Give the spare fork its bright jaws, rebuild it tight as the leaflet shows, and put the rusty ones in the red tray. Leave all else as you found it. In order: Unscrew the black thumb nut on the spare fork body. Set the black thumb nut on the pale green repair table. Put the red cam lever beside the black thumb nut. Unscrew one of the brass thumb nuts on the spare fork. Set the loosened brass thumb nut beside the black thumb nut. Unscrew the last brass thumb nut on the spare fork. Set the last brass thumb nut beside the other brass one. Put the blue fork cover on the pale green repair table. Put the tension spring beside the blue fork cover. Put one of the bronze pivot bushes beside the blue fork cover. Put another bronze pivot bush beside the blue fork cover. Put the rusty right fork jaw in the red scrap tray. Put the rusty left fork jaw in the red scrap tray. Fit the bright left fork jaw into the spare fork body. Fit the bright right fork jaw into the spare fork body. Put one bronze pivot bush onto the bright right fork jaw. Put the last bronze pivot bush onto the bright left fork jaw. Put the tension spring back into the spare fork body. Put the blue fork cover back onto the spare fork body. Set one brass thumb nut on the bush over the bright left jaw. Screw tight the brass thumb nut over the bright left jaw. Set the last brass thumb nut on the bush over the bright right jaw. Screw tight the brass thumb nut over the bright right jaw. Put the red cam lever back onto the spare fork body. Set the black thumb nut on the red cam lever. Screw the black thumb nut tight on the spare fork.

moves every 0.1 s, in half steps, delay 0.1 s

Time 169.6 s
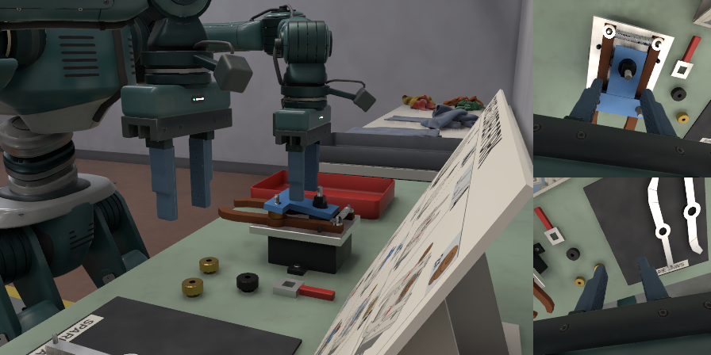C514 R477540370500600500445499417041e407486346 L513553424499600500457500410051e510489499

L500518500
L500510500
hold
hold
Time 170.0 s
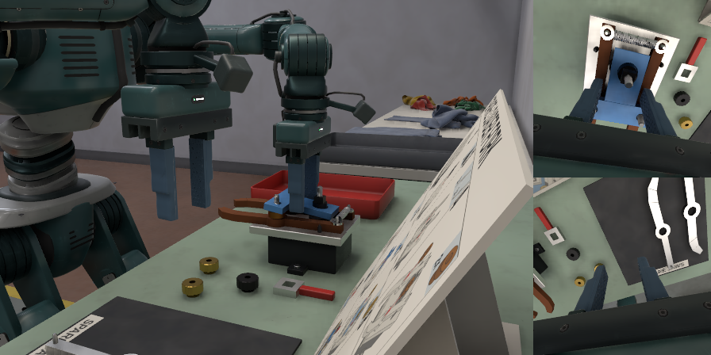C514 R477540370500600500445499417041e407486346 L513556424499600500457500410051e510491499

hold
L499502501500500497500
L496502501
hold
L500500500
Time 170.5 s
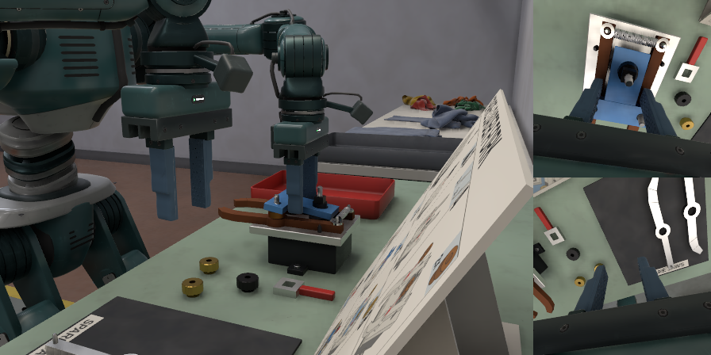C514 R477540370500600500445499417041e407486346 L513556424501600500457501410051e510491499

hold
hold
L500500500500500500481
hold
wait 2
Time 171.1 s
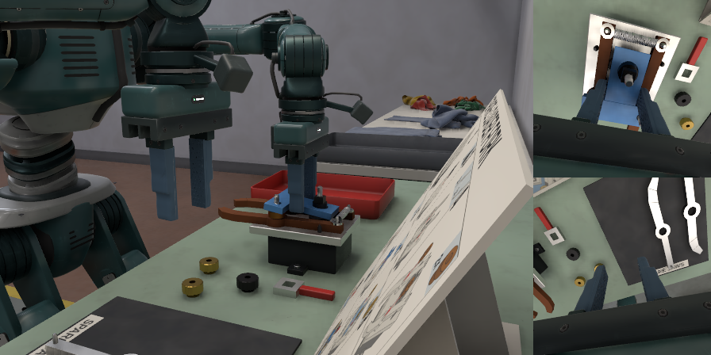C514 R477540370500600500445499417041e407486346 L513556424501600500457501410040e510491499

L500500500499500499500
L499494499493500487500
L499488499488500475500
L500476500491500481490
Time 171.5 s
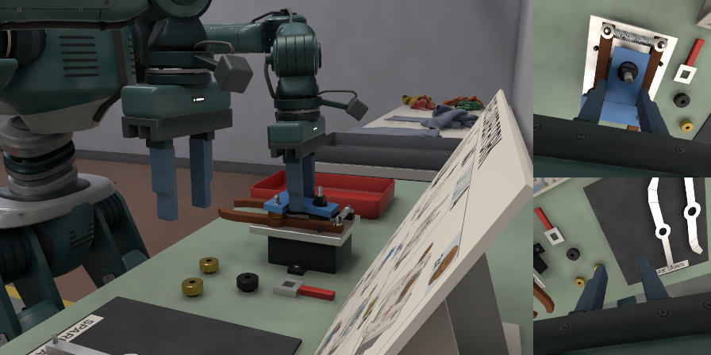C514 R477540370499600500445499417041e407486346 L513556424507600497457501410039e510490500

L500468500496500493500
L500456500
L500446506
L497448527
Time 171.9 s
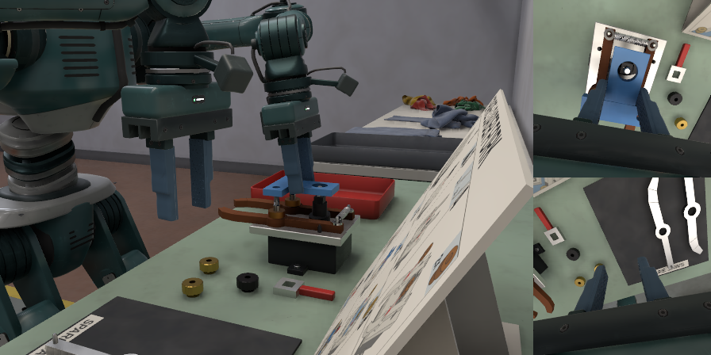C514 R477540370499600500445499417041e407486346 L513548424514599494457500410039e511485502

L496458555
L496476588
L494494606
L493524607
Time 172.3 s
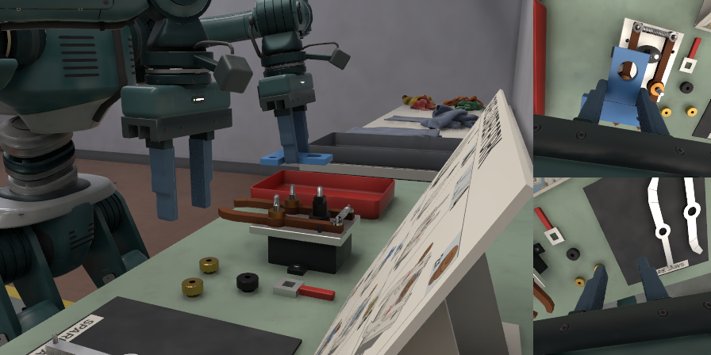C514 R477540370500600500445500417041e407486346 L512540439514599494457500410039e513480514

L494556597
L497586571
L498602542
L498600521
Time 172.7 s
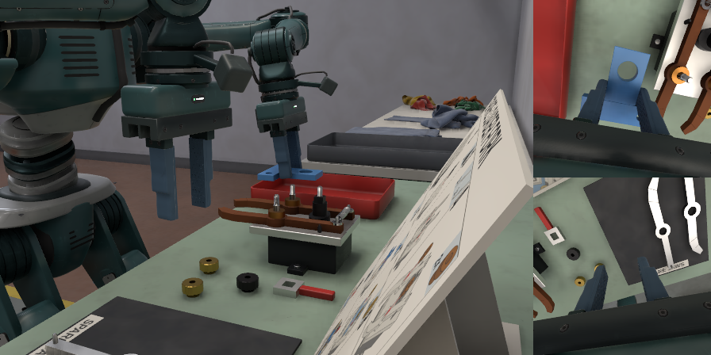C514 R477540370500600500445499417041e407486346 L510554457513599494457500410039e514486533

L498586510
L500566503
L500550500
L500534500
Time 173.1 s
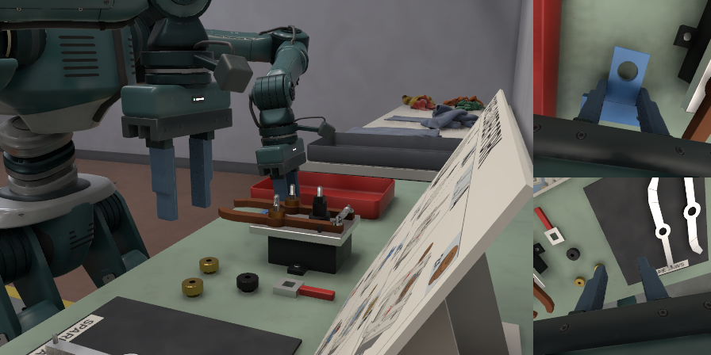C514 R477540370499600500445499417041e407486346 L510572459513599494457500410039e514495534

L499522499
L500510500
hold
hold
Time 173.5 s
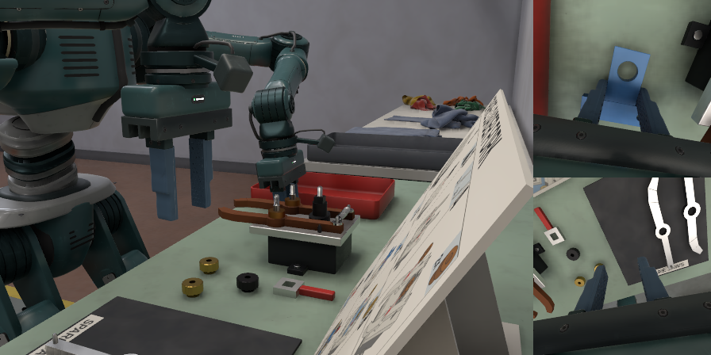C514 R477540370500600500445499417041e407486346 L510576459513599494457500410039e514498533

hold
L500500500500500500510
L500500500500500500509
hold
hold
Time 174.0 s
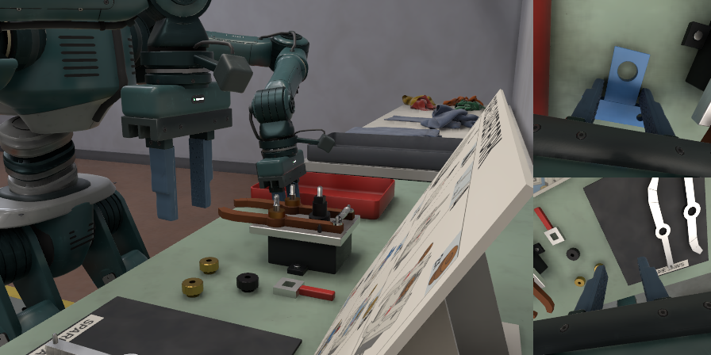C514 R477540370500600500445499417041e407486346 L510576459513599494457500410048e514498533

L500496500
L500476500
L500450500500496500500
L500430497497480503500
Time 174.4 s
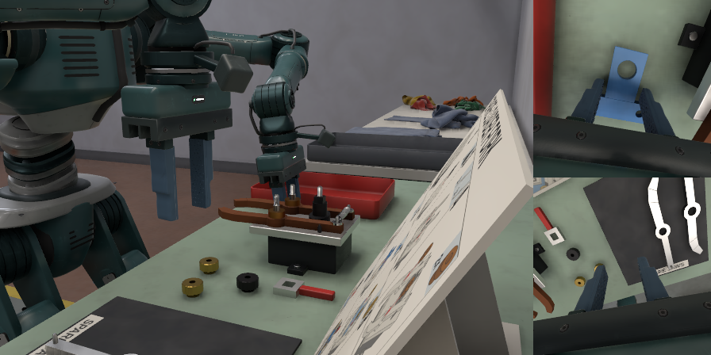C514 R477540370499600500445499417041e407486346 L510572459513599494457500410048e514497533

L502416493497460506500
Re500502500 L508402479497442508500e502454487
L514394462495428510500e501450469
L524406437497422511500e500458438
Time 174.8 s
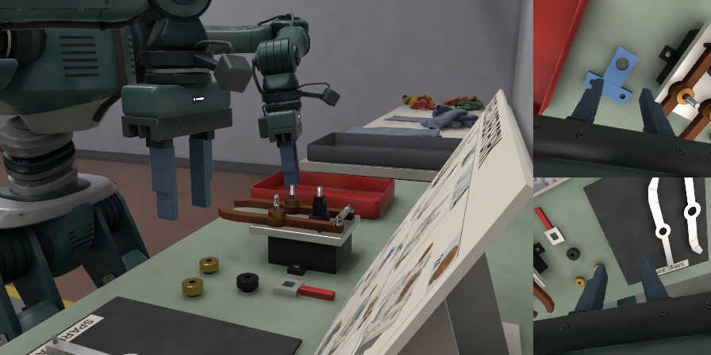C514 R477540370499600500445499417041e407487346 L511553456511599495490496401048e514489533

L532428414497422511500
L540460396498422510500
L543488387500420508500
L541506394500420508500
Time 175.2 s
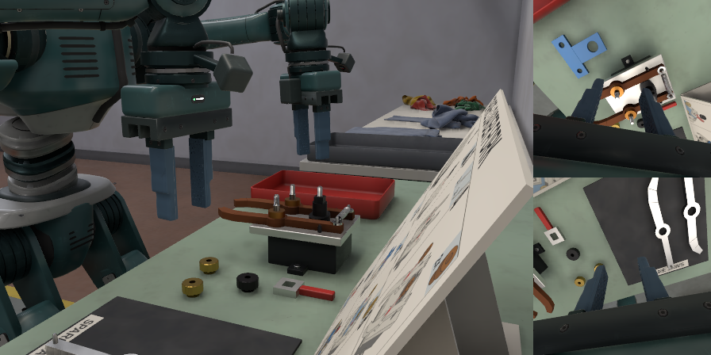C514 R477540370499600500445499417041e407487346 L519540436505600499549496413048e514483516

L535514411500424506500
L525524436500434503500
L517528460500450503500
L509520481500472500500
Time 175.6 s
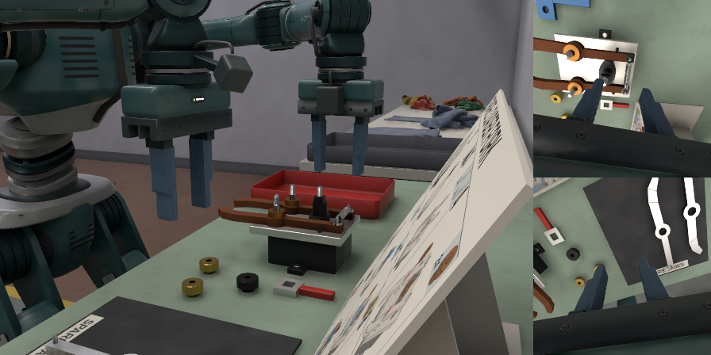C514 R477540370500600500445499417041e407487346 L526543419500600500587500450048e507485493

hold
L503502500
hold
L501502501500500500469
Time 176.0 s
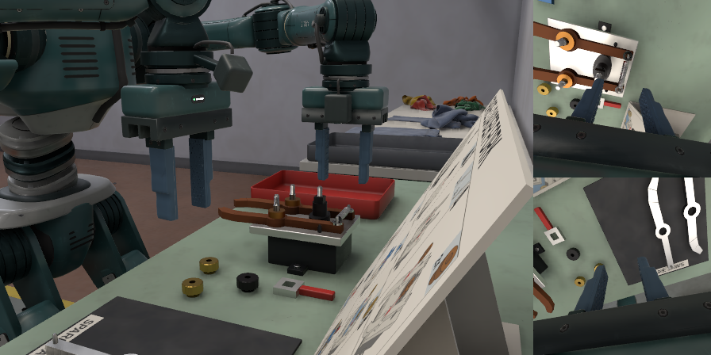C514 R477540370500600500445499417041e407487346 L527544417500600500590500457048e506487489

L501504501
L503510503
L504530502
L501548501
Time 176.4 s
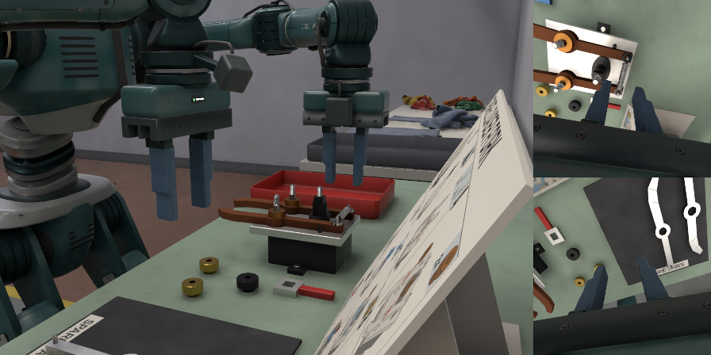C514 R477540370500600500445499417041e407487346 L527546418500600500590500457025e506488490

L500550500
L500540500
L499532499499500501500
L500522500
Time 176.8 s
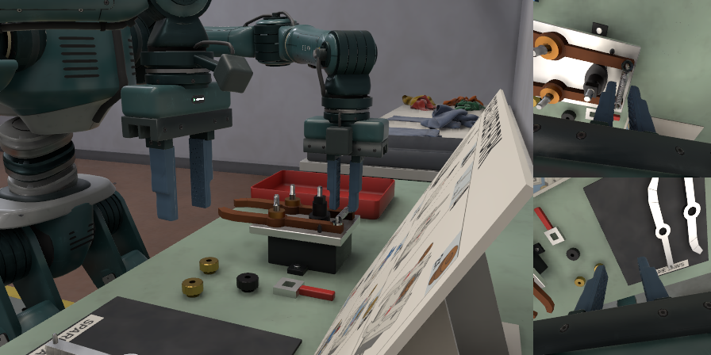C514 R477540370499600500445499417041e407487346 L527556418500600500590500457017e506493489

L500512500
hold
hold
L500500500500500500483
hold
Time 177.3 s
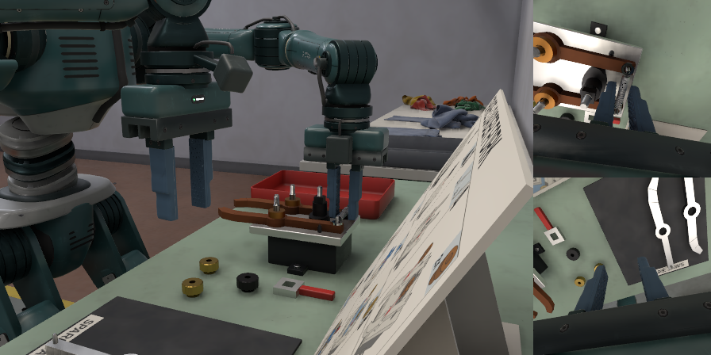C514 R477540370500600500445499417041e407487346 L527558418500600500590500457017e506494489

hold
hold
L500498500
L500488500
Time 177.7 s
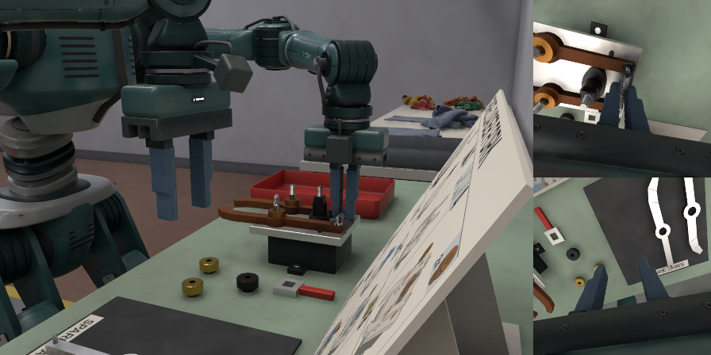C514 R477540370500600500445499417041e407487346 L527558418500600500590500457008e506494489

L500478500
L500468500
L500462500
L500454500
